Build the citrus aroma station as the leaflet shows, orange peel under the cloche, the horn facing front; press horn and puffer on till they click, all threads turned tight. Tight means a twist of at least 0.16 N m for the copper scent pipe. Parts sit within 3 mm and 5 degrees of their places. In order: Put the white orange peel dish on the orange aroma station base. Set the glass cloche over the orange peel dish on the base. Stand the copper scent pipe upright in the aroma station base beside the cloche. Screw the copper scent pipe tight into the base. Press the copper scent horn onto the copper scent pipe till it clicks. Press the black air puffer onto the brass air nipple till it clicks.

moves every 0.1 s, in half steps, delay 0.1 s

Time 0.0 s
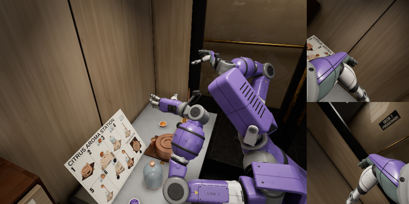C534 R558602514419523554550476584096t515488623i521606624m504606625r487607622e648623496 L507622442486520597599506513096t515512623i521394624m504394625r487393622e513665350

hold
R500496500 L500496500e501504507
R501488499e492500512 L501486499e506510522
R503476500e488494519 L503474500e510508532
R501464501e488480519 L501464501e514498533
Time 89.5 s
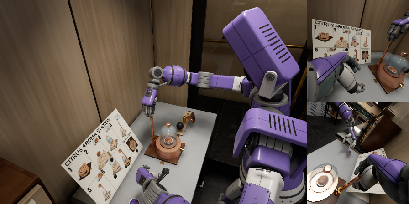C534 R489658457500600500456500410017t515531624i523564625m506562625r490540566e567628491 L490685382535570562587500451044t515483624i524424625m506424625r490460566e542636285

Rt500504500i500496500m500495500
Rt500499500i500496500m500494500
Ri500496500m500500499
Ri500496500m500500499
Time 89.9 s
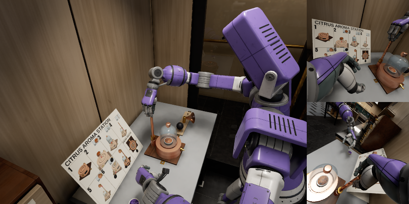C534 R489658457499600500456500410011t515532625i523559625m506557626r490540566e567628491 L490685382535570562587500451044t515483624i524424625m506424625r490460566e542636285

Ri500496500
Ri500496500
Ri500495500
Rt501508498i499497499m500496498r500500499
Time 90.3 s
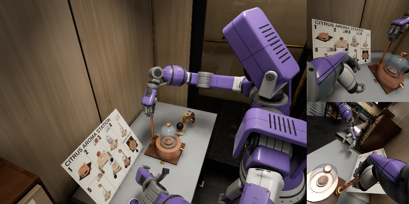C534 R489658457499600500456500410010t515531624i524555625m506558625r490540566e567628491 L490685382535570562587500451044t515483624i524424625m506424625r490460566e542636285

Rt501514496i498495497m500493497r500500497
hold
Rt501513496i499494497m499493497r500500497
Rr500500497
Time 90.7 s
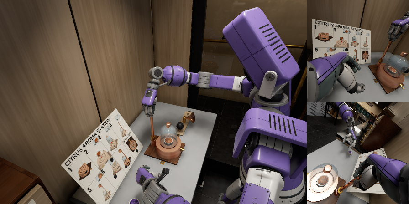C534 R489658457500600500456500410007t515534624i523554625m507557625r490540563e567628491 L490685382535570562587500451044t515483624i524424625m506424625r490460566e542636285

hold
Rr500500497
hold
Rt501513496m500493497r500501497
R499500501501524499500
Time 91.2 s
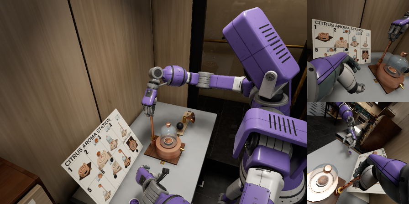C534 R489658457500600500456500410006t515534624i524554624m506557625r490540559e567629491 L490685382535570562587500451044t515483624i524424625m506424625r490460566e542636285

R499500501501564499500
R499500501500596500500r500501498
R501500501500606503500t501515495i498494498m499491496e542500535
R501500501500608503500t501517494i498493497m499490495r500501499
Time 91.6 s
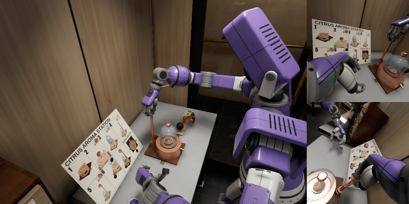C534 R489658457501600501425501433006t515535624i524554624m506557625r490541557e572630496 L490685382535570562587500451044t515483624i524424625m506424625r490460566e542636285

R500500500499608501500t502518493i498491497m499489495r500501500
R499500501499608501500
R500500503500608500500
R500498503500610500500
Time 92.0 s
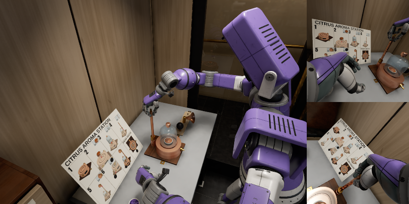C534 R489658457500600500400500504005t515536623i524554625m505557625r490543556e574630497 L490685382535570562587500451044t515483624i524424625m506424625r490460566e541636285

R500498503500610500500e439496445
R501500501500610500500e435486437
R501500501500608500500e436458439
R501500499501606499500e441426440
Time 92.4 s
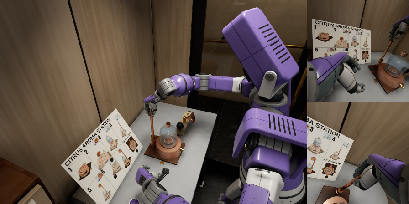C534 R489658457500600500433500574004t515536623i524554625m505557625r490543556e562629487 L490685382535570562587500451044t515483624i524424625m506424625r490460566e541636285

R503500500501608499500e444400435
R503500500501610499500e448398425
R504498502500608500500e456418416
R504498502500606500500e463442409
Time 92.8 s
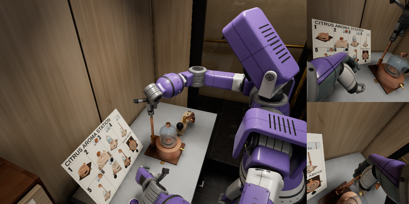C534 R488659457500600500493500600004t515536623i524554625m505557625r490543556e551611473 L490685382535570562587500451044t515483624i524424625m506424625r490460566e542636285

R506500500500598500500e468466405
R504500499499584501500t501513496i498494498m500493497e475486410
R503498497499548501500t500504499i499499499m500499499
R503500497499506501500t500500499i500501500m500501500
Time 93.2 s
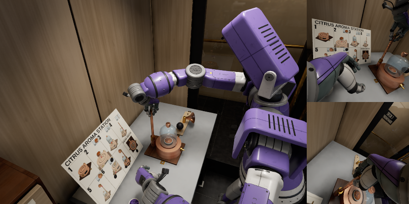C534 R489659458500600501566499575005t515535624i524553625m505556625r490543556e544603454 L490685382535570562587500451044t515483624i524424625m506424625r490460566e541636285

R504500499499460499500t500499500i500502500m500502500e512488546
R501500499499426499500t500499500i500502500m500502500
R500502497497406500500t500499500i500502500m500503500e531458579
R500502497497394500500t500497500i500507500m500506500r500499502
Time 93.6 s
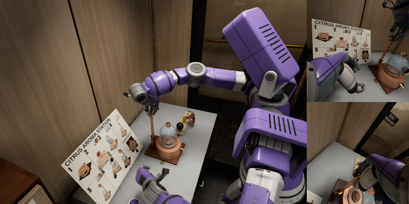C534 R489658458500600502558499581010t515532624i524556625m505557625r490543556e546601459 L490685382535570562587500450044t515483624i524424625m506424625r490460566e542636285

R501502499499390499500t500496500i500509500m501505500r500499505
R501500499499392499500t500498500i499507500r500497506
R500500500499392499500i499503500r500498506
R500500500499390499500t500501500m500501500r500499505
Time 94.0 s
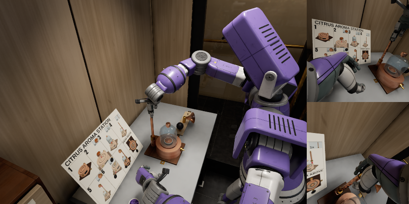C534 R489659458500600501478499598020t515528624i524564625m506563625r490541561e554593475 L490685382535570562587500450044t515483624i524424625m506424625r490460566e541636285

R500500500499390499500i500499500e565496578
R500500500497392500500
R501500499497394500500r500500501e565512563
R500500500497392500500
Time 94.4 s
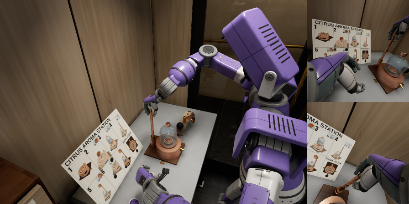C534 R489658458500600501421500561020t515529624i524564625m506564625r490540565e567592491 L490685382535570562587500451044t515483624i524424625m506424625r490460566e541636285

R499500501499400501500
R497504503499410501500
R499500501497420500500t500502500i500498500m500498500
R499498501499422499500t500504500i500496500m500496500
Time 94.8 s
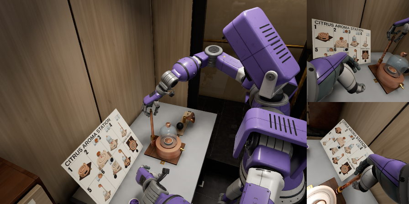C534 R489659457500600501400500491020t515529624i524564625m506564625r490540566e576597500 L490685382535570562587500451044t515483624i524424625m506424625r490460566e542636285

R497500500500420500500i500496500e489562502
R499502501500418500500t500503500i500496500m500496500e474574492
R500504503499408499500t500503500i500496500m500496500
R500500500499410499500t500503500i500495500m500496500
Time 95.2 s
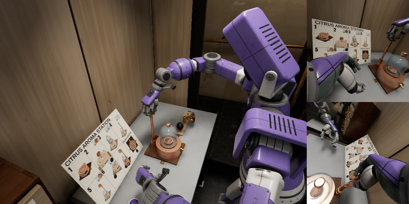C534 R489659458500600501425501433012t515533624i524560625m506560625r490540566e575608500 L490685382535570562587500451044t515483624i524424625m506424625r490460566e542636285

R500500497499444501500t500504500i500499500m500501500
R500500497500480500500t500505499i499498499m500498499
Rt501513495i499495497m500495497r500500497
Rt502520492i498491496m500490495
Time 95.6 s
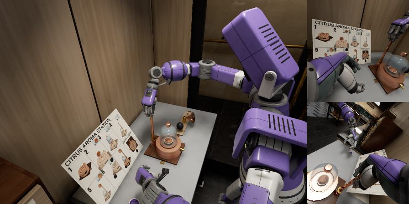C534 R489658457499600500459500409009t516534625i524557625m506559625r490540566e568614495 L490685382535570562587500450044t515483624i524424625m506424625r490460566e541636285

R497500500500514500500t501514495i499495498m500493497r500500497
R497500500501550501500r500500497
R499500501501584501500t501516494i499495498m499493497e549468539
R500500500501594501500t501518493i499494498m499491496r500500497
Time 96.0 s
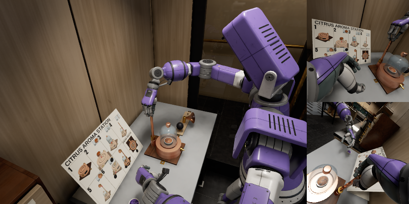C534 R489659458500600501446501416006t516535624i523555624m506558625r490540562e570613497 L490685382535570562587500450044t515483624i524424625m506424625r490460566e542636285

R500500500499590501500t501519493i498493498r500501497
R499500501499586501500m500490496
R499500501499588501500r500501497
R499500501500590500500
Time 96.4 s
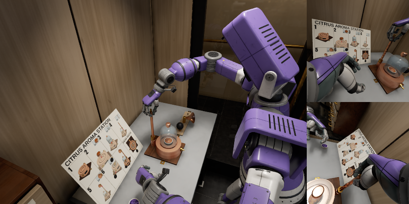C534 R489659457500600501406500465005t515536624i523556625m505558625r490541559e577604502 L490685382535570562587500451044t515483624i524424625m506424625r490460566e541636285

R499500501500600500500
R499500501499606501500i499492497r500501499
R500500503500608503500
R500500503500610500500
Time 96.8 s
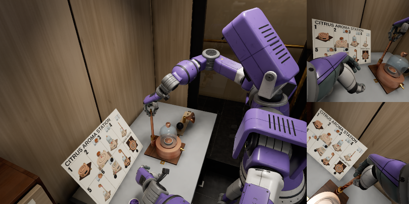C534 R489659457500600501403500524005t515536624i523556625m506558625r490541556e571600497 L490685382535570562587500451044t515483624i524424625m506424625r490460566e541636285

R500500503500610500500e431498427
R501500501500610500500
R501500501501608499500
R503500503501608499500e445504415
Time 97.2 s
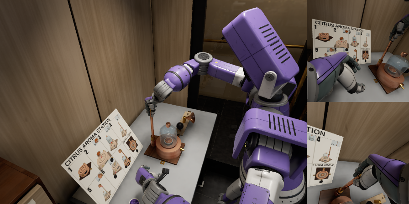C534 R489659457499600500457500591005t516536624i524555625m506558625r490542556e558600483 L490685382535570562587500451044t515483624i524424625m506424625r490460566e541636285

R504500502501608499500e452488408
R504500502500606500500e458494409
R503498500500600500500
R504500502501594499500t501517494i498493498m500492496r500501500e470524411
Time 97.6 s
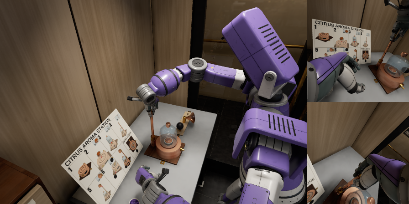C534 R488659457500600500533500594005t516536624i524555625m506557625r490542556e548601464 L490685382535570562587500451044t515483624i524424625m506424625r490460566e541636285

R504500499500564500500t500508498i499497499m500496498
Rt500501500i500501500m500501500r500499500
R504500499500476500500t500499500i500501500m500501500r500499500
R503500500500436500500t500499499i500502499m500502500
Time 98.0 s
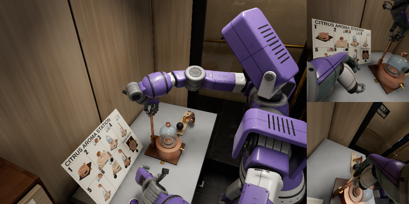C534 R488659458500600501572500570006t516535624i524555625m506557625r490543556e543604452 L490685382535570562587500451044t515483624i524424625m506424625r490460566e541636285

R500500500500412500500t499499499m500503500
R500500500499398499500t499498499i500503500m500505500
R500500500499390499500t499496500i500506501m500505500r500499504
R500500500499388499500r500498506
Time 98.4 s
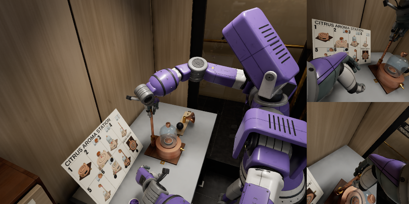C534 R489659458500600501533499594012t516532624i524558624m506560625r490542556e549597465 L490685382535570562587500450044t515483624i524424625m506424625r490460566e541636285

R500500500500388500500t499499500r500499508
R500500500500388500500t499500500
R503500500499388499500r500500504e568494581
R501500501497388500500
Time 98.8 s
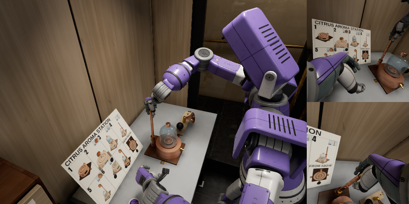C534 R489659457500600501445499584020t515529624i524564625m506564625r490540564e559593483 L490685382535570562587500451044t515483624i524424625m506424625r490460566e541636285

R501500501497388500500e570508569
R500502500499396499500
R499498501500402500500
R497500503497410500500
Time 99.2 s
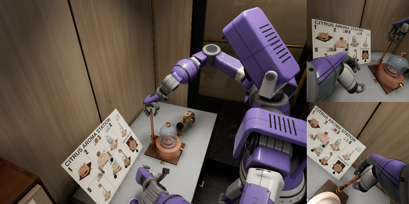C534 R489659457500600501404500529020t515529624i524564625m506564625r490540566e573594496 L490685382535570562587500451044t515483624i524424625m506424625r490460566e542636285

R497500503497414500500
R497500503497418500500t500502500i499496500m500497500
R499500501497418500500t500504500i499495500m500496500e491564505
R499500501499414499500i500495500m500496501e478586493
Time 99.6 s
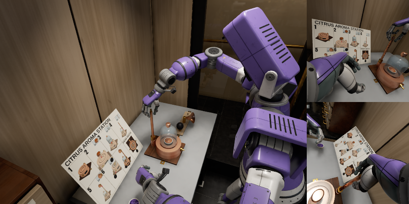C534 R489658457500600502406501466020t515529624i524564625m506564625r490540566e577600501 L490685382535570562587500451044t515483624i524424625m506424625r490460566e542636285

R499504501500406500500t500503501i500494500m500496501
R499502501500396500500t500503501i500495500m500495500
R499500499500412500500t500504500m500494499
R500500497499456499500t500502499m500498499
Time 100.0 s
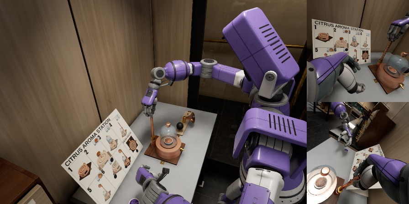C534 R489658458499600501454500411009t515533625i524557626m506558626r490540566e569614496 L490685382535571562587500451044t515483624i524424625m506424625r490460566e542636285

Rt501510497i499495498m500497498r500500499
Rt501519494i498491497m500494497r500500497
Rt502524491i498490496m500491496
R500500500503524500500t502522491r500500497
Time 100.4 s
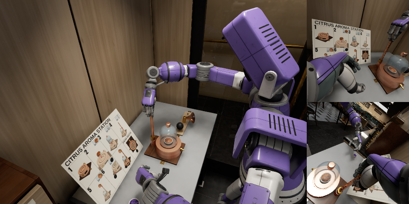C534 R489659458500600500472500404006t515534625i524555625m506557625r490540565e564615492 L490685382535570562587500451044t515483624i524424625m506424625r490460566e542636285

R500500500503568500500t502523491i498490496m499490495r500500497
R500500500501596501500m499489495
R500500500499600501500r500500497
R500500500499592501500e537462526
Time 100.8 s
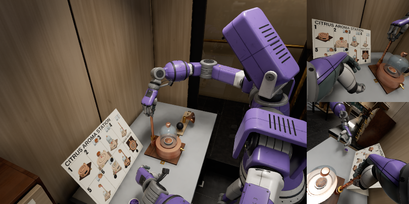C534 R489659458500600502444502417005t515535624i524554625m506557625r490540561e572613498 L490685382535570562587500450044t515483624i524424625m506424625r490460566e542636285

R500500500499592501500t503522492r500501497
R500500500499590501500e506476503
R500500500499594501500
R500500500500602500500r500501499
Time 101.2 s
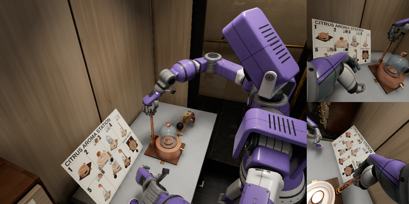C534 R489659457500600501403500477005t514536624i524554625m506557626r490541558e577607502 L490685382535570562587500451044t515483624i524424625m506424625r490460566e541636285

R499500501500610500500
R499500501500614500500e439488447
R500500503500614500500t504521492i497490496r500501499
R500500503500614500500
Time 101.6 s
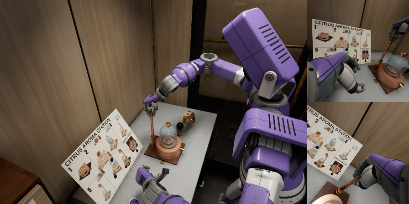C534 R489659457500600500413500550005t514536624i525554625m506558626r490542557e568605495 L490685382535570562587500451044t515483624i524424625m506424625r490460566e541636285

R501500501500614500500e430502420
R501500501501616499500e435490410
R503500500501614499500e442474404
R503500500501612499500e451470401
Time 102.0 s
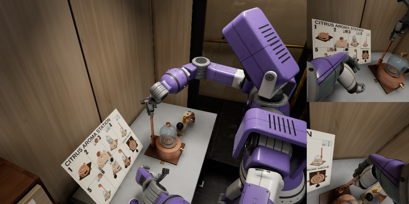C534 R489659457500600500477500597005t515536624i525554625m506557626r490543556e554604479 L490685382535570562587500451044t515483624i524424625m506424625r490460566e541636285

R503500500501608501500e458488403
R503498500501600501500
R504500502500588500500t503519493i497491497m500490496e472522415
R503500500499558499500t501508498i499496499m500496498
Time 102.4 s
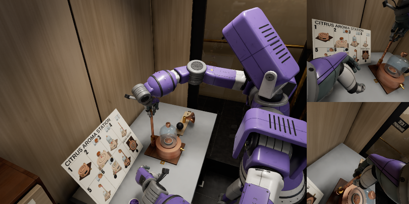C534 R488659457499600501551500586005t515536624i525554625m506557626r490543556e546602459 L490685382535570562587500451044t515483624i524424625m506424625r490460566e542636285

R503500500500520500500t500501500i500501500m500501500
R503502500500472500500t500499500i500501500m500502500
R503502500500434500500i500502500m500502500
R500500500500410500500t500499499i500502499m500503500
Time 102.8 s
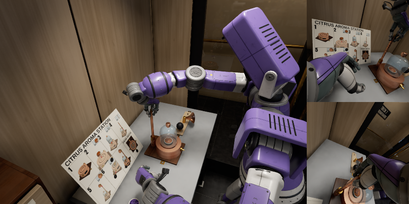C534 R489659458500600501566499575008t515533625i525556626m506558626r490543556e544603453 L490685382535570562587500450044t515483624i524424625m506424625r490460566e542636285

R500500500499398499500t499497499i500505499m500504500
R500500500499388499500t499495499i499508499m500505499r500498505
R501500499497386500500i499506500m500504500r500497506
R501500499497386500500t500499500m500502500r500497507
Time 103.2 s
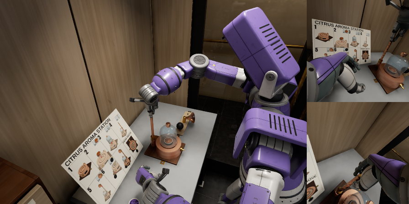C534 R489659458500600501502499600016t515530624i525561625m506562625r490542557e551595470 L490685382535570562587500451044t515483624i524424625m506424625r490460566e542636285

R500500500500386500500r500499505
R500500500500388500500r500500504
R500500500499386499500e570504577
R500500500499388499500
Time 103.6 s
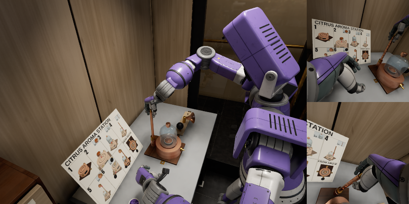C534 R489659457500600501429499570020t515529624i524564625m506564625r490540565e563593487 L490685382535570562587500451044t515483624i524424625m506424625r490460566e542636285

R500500503497394500500
R499500501497404500500e545518540
R499500501499410501500
R499500501499416501500
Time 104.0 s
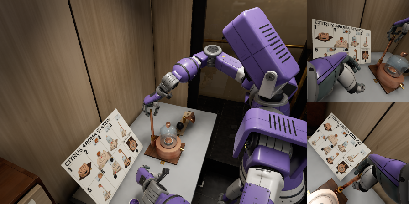C534 R489659457500600501400500501020t515529624i524564625m506564625r490540566e575595498 L490685382535570562587500451044t515483624i524424625m506424625r490460566e542636285

R497500503497418500500t500503500i500497500m500496500
R497500503499416499500t500504500i500496500m500495500e489570502
R499502501499414499500t500504500i500496500m500495500e475588490
R500504500499406499500t500504500i500496500m500495500
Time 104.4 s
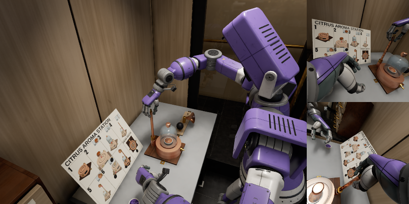C534 R489658457500600501417500445015t515531624i524562625m506561626r490540566e576604501 L490685382535570562587500451044t515483624i524424625m506424625r490460566e541636285

R500502500500398500500t500504500i500496500m500494500
R499500499500418500500t500502500i500496500m500500499
R500500497500458500500t500499500i500495500m500501499
R501500499i500495500
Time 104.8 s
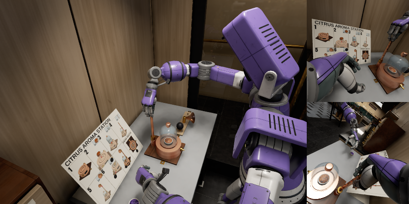C534 R489659458500600500467500406009t515533625i524557625m506557626r490540566e566615493 L490685382535570562587500451044t515483624i524424625m506424625r490460566e542636285

Rt500508498i499499499m500496499
Rt501515496i498497498m500492498r500501498
R499502501501528499500t501515495i498496497m500492497r500500497
R499500501501572499500t501516495i499494498m499492497r500500497
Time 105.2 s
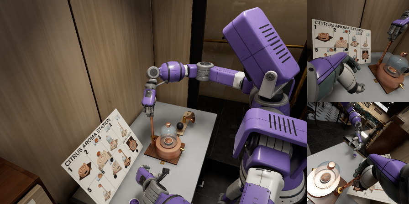C534 R489659457500600500472500404007t515534624i524555625m506558625r490540565e565615492 L490685382535570562587500451044t515483624i524424625m506424625r490460566e542636285

R499500501501596501500m499492496r500500497
R500500500500600503500t502517494i499494498m499490496r500500497
R500500500497594503500t502519493i498492497m499489495r500500497
R500500500499590501500t502520492i498492496m499488494r500501497
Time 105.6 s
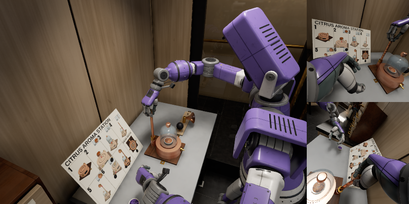C534 R489659457500600502424501435006t515535624i524554625m506557626r490540561e574612500 L490685382535570562587500451044t515483624i524424625m506424625r490460566e542636285

R500500500499588501500r500501497
R500500500499592501500
R499500501500602500500t502519493r500501498
R499500501500608500500
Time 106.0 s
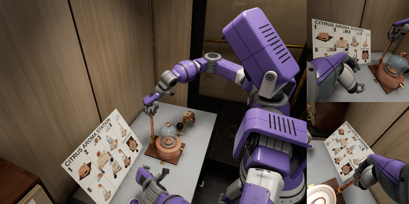C534 R489659457500600500400500493004t515536624i524555624m505557625r490541558e576606501 L490685382535570562587500451044t515483624i524424625m506424625r490460566e542636285

R499498501500614500500
R499498501501614501500e431490436
R500498503501614501500
R501498501501616501500e432500419
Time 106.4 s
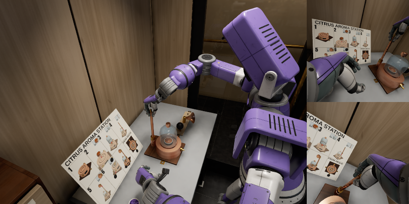C534 R489659457500600500425500566004t515536624i524555624m505557625r490542556e565605491 L490685382535570562587500451044t515483624i524424625m506424625r490460566e542636285

R501500501500612500500e439494415
R503500500501612499500e445474407
R504500502501612499500e451470401
R504498502500608500500e458488406
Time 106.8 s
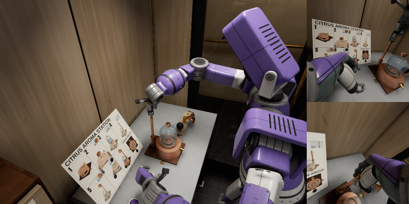C534 R488659457500600500497500600004t515536624i524555624m505556625r490542556e552603473 L490685382535570562587500451044t515483624i524424625m506424625r490460566e542636285

R503498500500600500500
R504500502500588500500t500516494i498493497m500490495r500501499e470520416
R504500499500558500500t500507498i499497499m500496498r500501500
R504498499501520501500t500501500i500501500m500501500r500499500
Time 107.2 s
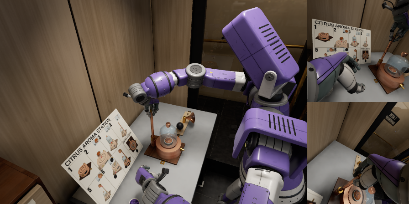C534 R488659458500600500564500577004t516535624i524554624m505556625r490542556e544604455 L490685382535570562587500450044t515483624i524424625m506424625r490460566e542636285

R504500499500472500500t500499500i500501500m500502500r500499501
R503500500500434500500t500499500i500502500m500502500
R501502501499410499500t499499499m500503500
R500502500499394499500t499497499i500504499m500505500
